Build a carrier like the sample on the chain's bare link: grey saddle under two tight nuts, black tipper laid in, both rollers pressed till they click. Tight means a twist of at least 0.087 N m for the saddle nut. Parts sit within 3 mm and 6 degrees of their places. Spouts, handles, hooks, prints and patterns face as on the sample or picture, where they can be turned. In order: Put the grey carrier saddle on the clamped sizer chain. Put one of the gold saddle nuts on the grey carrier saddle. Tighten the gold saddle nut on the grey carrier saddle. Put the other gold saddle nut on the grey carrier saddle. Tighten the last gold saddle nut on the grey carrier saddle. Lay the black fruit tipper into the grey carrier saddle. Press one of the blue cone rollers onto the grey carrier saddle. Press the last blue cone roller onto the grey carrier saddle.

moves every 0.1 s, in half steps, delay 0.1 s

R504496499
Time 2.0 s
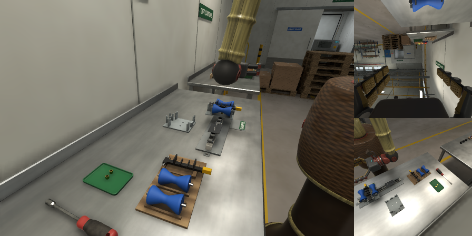C526 R572533447546507589411500546132e568426383

B499503500
B495510500
B491519500
R500496494 B487527500
B485534500
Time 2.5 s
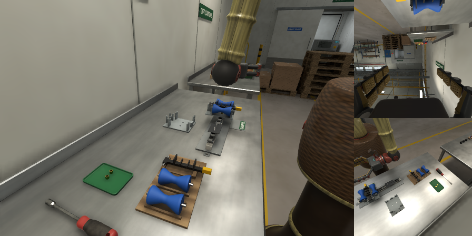C526 R571533442546507588411501546132e566426379

B483537500
B483537500
B484534500
R508498506 B487528500
B491520500
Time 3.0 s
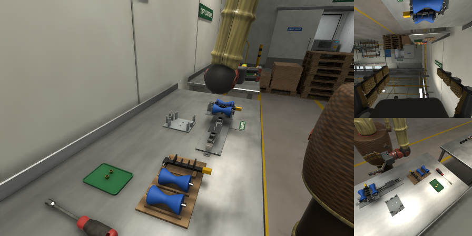C526 R562533422546507589411501546132e558426360

B495510500
hold
hold
hold
hold
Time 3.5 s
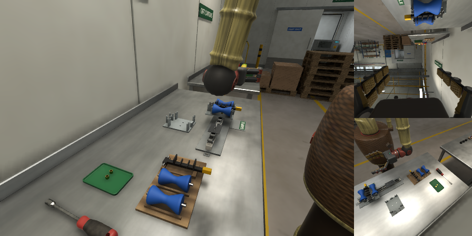C526 R561533420546507588411501546132e556426356

hold
hold
hold
hold
R502496501497502503500
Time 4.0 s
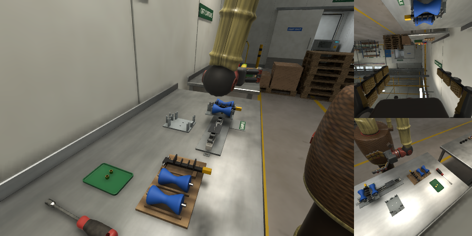C526 R561533419546507588411501546132e556426355

R498496501493506506500
R491494505489510511500
R488494508486516516500
R482492509479524522500
R476492511475530528500
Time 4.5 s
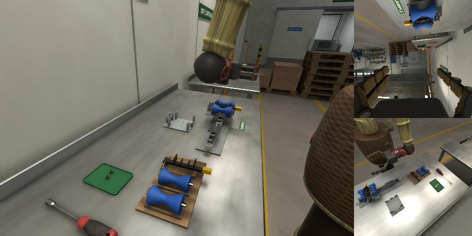C526 R558533420553519583416497555132e559422357

R469494515468536536500
R465498516466540543500
R461500517468542548500
R459502516471542552500
R457506516474542555500
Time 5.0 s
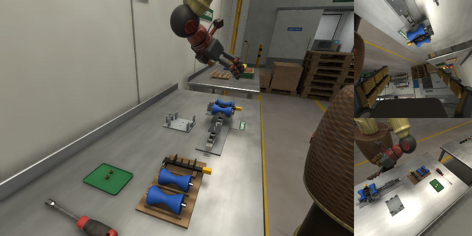C526 R549533424562560551443490582132e570411368

R457510516476540556500
R459514518481540559500
R457516516484540561500
R459522516488540561500
R457526518492540562500
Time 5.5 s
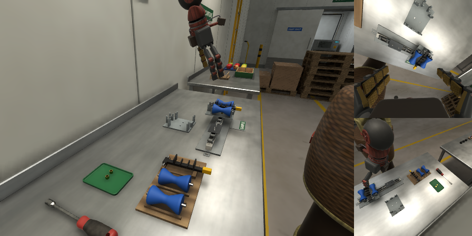C526 R536537429534592518483487598132e583403379

R457530518499540563500
R457532518501540562500
R457536518504540559500
R456538521504538553500
R447540525494530524500
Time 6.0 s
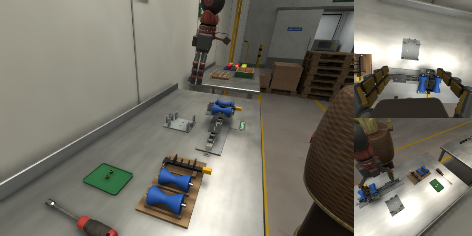C526 R523546434487598514527490596132e592398385

R438540530484518494500
R439538525479508477500
R455530519480502474500
R478516510487500483500
R495506504491500490500
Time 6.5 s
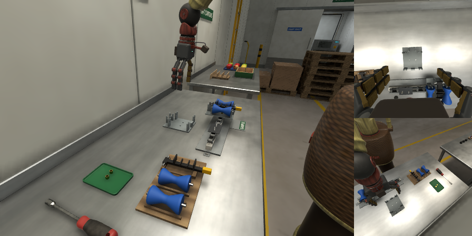C526 R508556441497600502538500592132e579414394

R504500499
hold
hold
hold
hold
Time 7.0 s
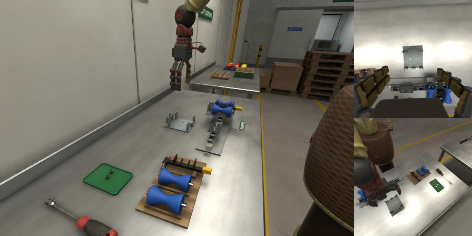C526 R508556441500600499538501592132e577419396

R502504501e491520505
R504516501e491532505
R504530499e491546505
R504542499e489554505
R502544499e490556507
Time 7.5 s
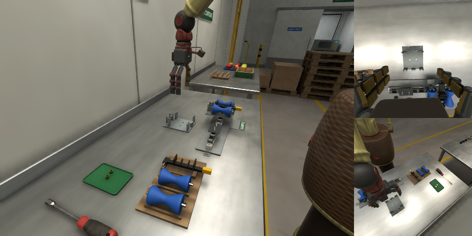C526 R508562441500600499538501592132e576423396

R502538499e491552505
R504534499e493550504
R504532499e493550504
R504534501e491552505
R502534501e491550505
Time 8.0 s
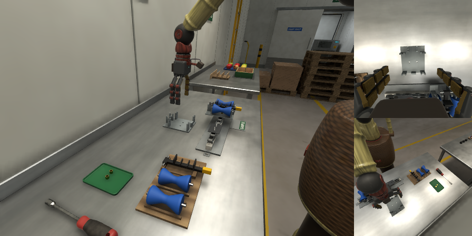C526 R508573441500600499538501592132e576433396

R504532501e491548505
R502530499e493546504
R504528499e493546504
R504528499e493546504
R504530499e493546504
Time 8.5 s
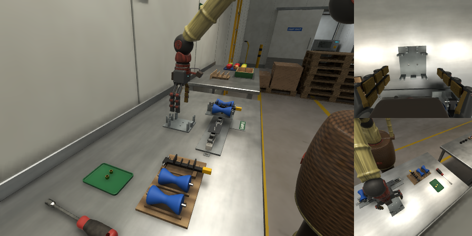C526 R508582441500600499538501592132e576443396

R502530499e493548504
R502530499e493548504
R502524499e494544502
Re496532501
hold
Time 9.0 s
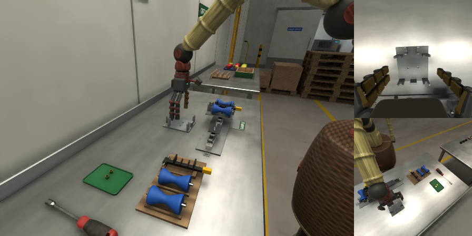C526 R508590441500600499538501592132e576452396

R504494501
hold
hold
hold
R502498499
hold
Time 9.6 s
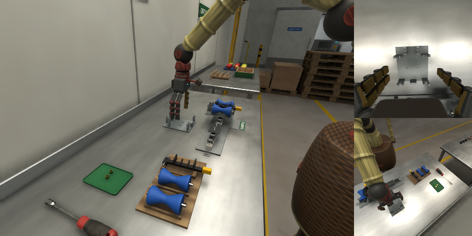C526 R508590441500600499538501592132e576452396

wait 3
R504494499
R506494498
R506494498
hold
hold
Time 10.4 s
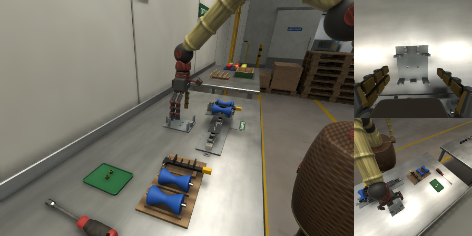C526 R508590441500600499538501592132e577452396

hold
R502504499
R502514499
R504528499502500499500
R504540499
R503546497
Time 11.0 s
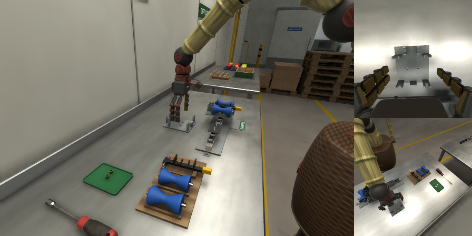C526 R508595441500600500538500592132e575454396

R501542498
R502530499
R504520499
hold
hold
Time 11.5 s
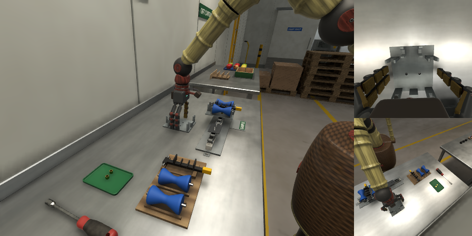C526 R508604441500600500538500592132e572460398

R502496499502500499478
hold
hold
hold
hold
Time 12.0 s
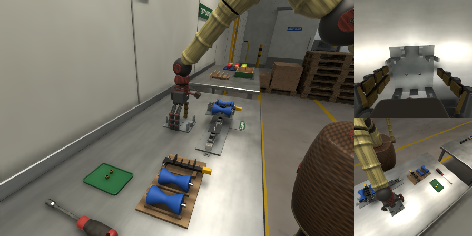C526 R508604441501600501538499592130e572460398

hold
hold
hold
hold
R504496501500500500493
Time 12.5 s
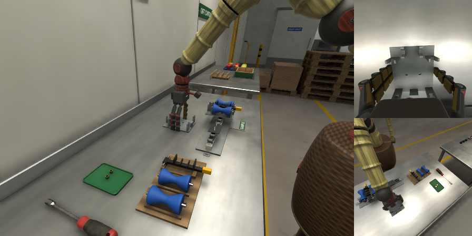C526 R508604441500600501538499592115e572460398

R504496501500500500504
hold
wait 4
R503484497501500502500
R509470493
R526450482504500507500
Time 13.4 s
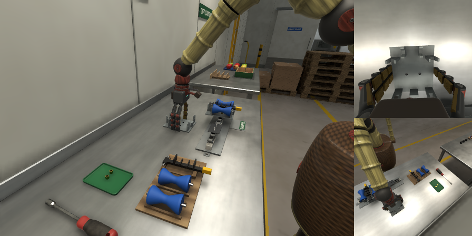C526 R508604441500600501538499592115e572459398

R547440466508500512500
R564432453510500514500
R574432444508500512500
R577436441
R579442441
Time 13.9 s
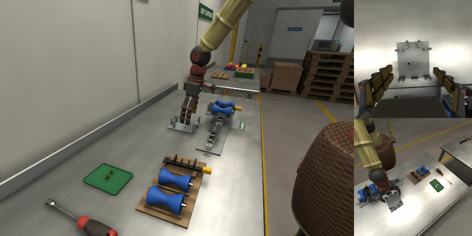C526 R520589431490599507538497592114e585439389

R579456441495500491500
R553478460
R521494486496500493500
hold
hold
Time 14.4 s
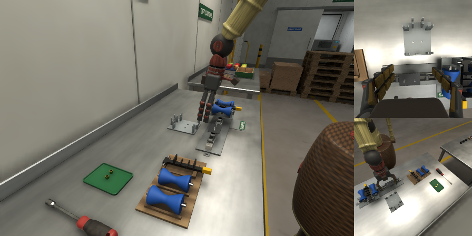C526 R535580420492599506538497592109e596427381

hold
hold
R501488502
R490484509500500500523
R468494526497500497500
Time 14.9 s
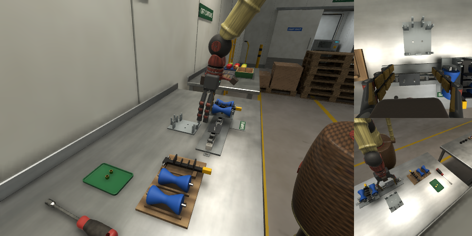C526 R535579420493600506538497592109e596427381

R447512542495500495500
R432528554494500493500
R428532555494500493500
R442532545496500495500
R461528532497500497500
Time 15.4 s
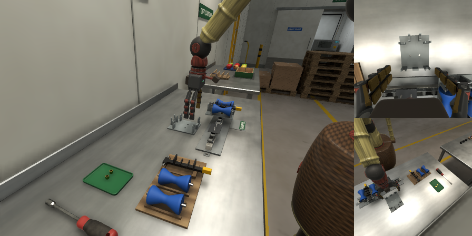C526 R520584431499600501538500592126e585439389

R481522516
R495514505
R502506499
R502500499
hold
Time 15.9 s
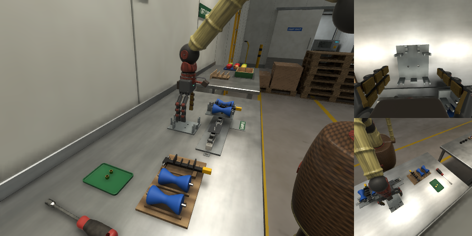C526 R514590436501600500538500592132e579447393

R502498501
hold
hold
hold
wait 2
R502504499
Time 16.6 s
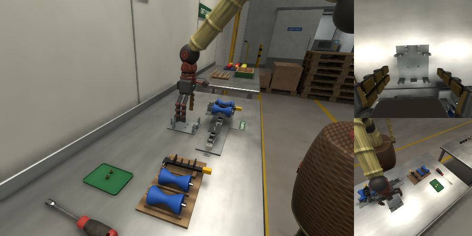C526 R514590436500600500538500592132e579447393

R502514499
R502528499
R501538502
R501544502
R501542502502502499500
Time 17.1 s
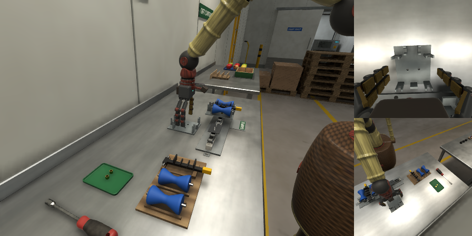C526 R514598436501600500538500592132e577451395

R502530499
R503518497
R502504499
hold
hold
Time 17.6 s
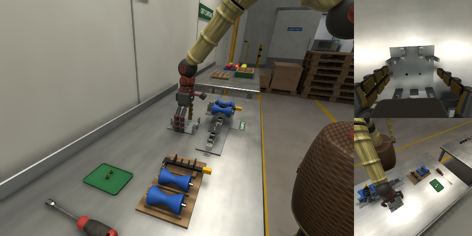C526 R514604436501600500539499592132e574456396

R504498499501500502478
hold
hold
hold
hold
hold
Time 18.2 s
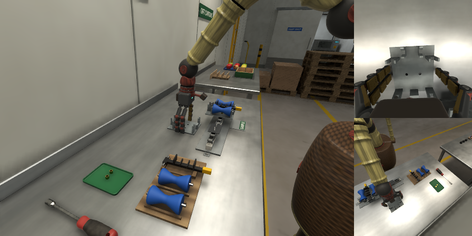C526 R514604436500600501539499592122e574455396

hold
hold
R502498501500500500493
R502498501500500500504
hold
hold
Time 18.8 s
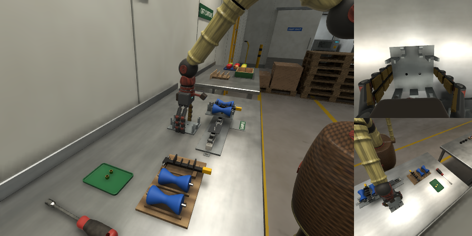C526 R514604436500600501539499592115e574456396

hold
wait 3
R504486499
R507472496
R517450487503500503500
R533434476504500507500
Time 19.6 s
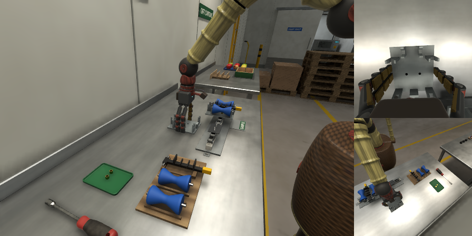C526 R514602436500600501539499592115e575454396

R550424463505500509500
R559422457504500507500
R567430450
R572444445
R575462442496500495500
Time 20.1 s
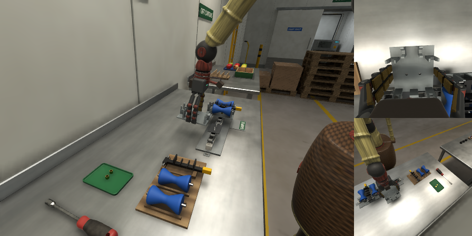C526 R527584426494600505539498592115e589434386

R575478442493500491500
R562502454493500490500
R543520469493500491500
R523524485496500493500
R509516495
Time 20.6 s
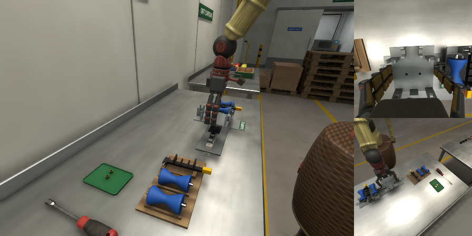C526 R543581413499600501539499592115e597427380

R504508499
hold
R506496498
R504496499
hold
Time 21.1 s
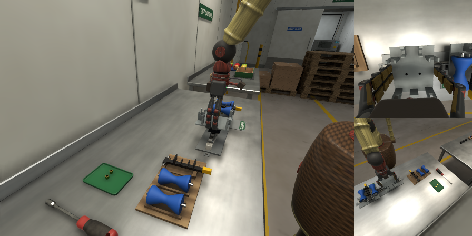C526 R544584413501600501539499592115e595428380

hold
hold
hold
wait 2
R502500499
R502506499499500502500
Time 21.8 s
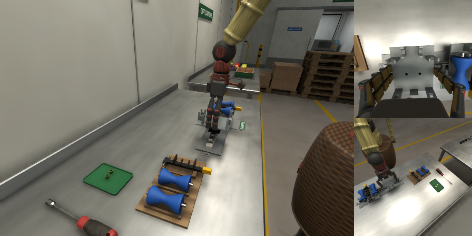C526 R544584413501600501539499592115e595428380

R502512499
R504516499
R502516499
R502516499
R502512499
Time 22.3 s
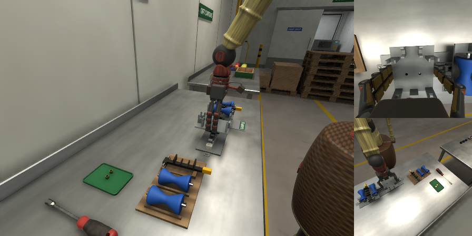C526 R544589413500600500539500592115e593430382

R502508501
hold
hold
R504496499
hold
R502498499500500500515
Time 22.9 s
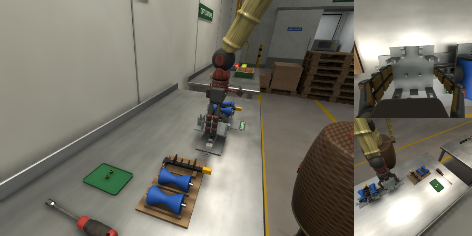C526 R544591413500600500539500592115e591432383

hold
hold
hold
R504496499
hold
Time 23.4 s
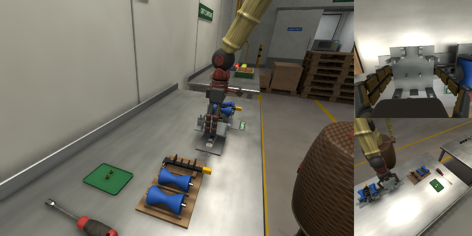C526 R544591413500600500539500592130e591432383

hold
hold
R502484501
R502468499
R499446498501498502500
R496434495501496504460
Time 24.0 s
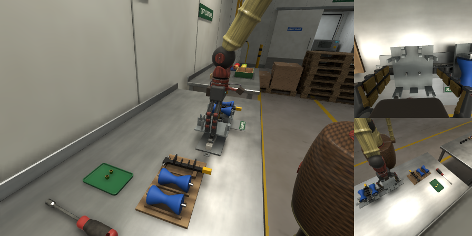C526 R544588413500600500539500592130e593430382

R484432488504492507460
R469442478505486511460
R450454468509478518500
R437464461510474522460
R434474458511472524460
